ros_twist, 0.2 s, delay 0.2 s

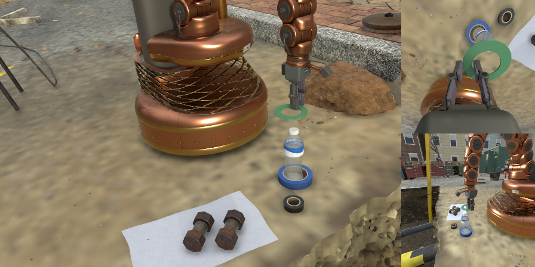R 504 47 262, 0 0 -100, 25 -97 0, 24. Camera 1242 -739 802, -75 43 -51, 55 82 -12

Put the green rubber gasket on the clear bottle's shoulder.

twist: {linear: {x: 0.000, y: 0.003, z: 0.000}, angular: {x: 0.00, y: 0.00, z: 0.00}}
gripper: {position: 0.000}
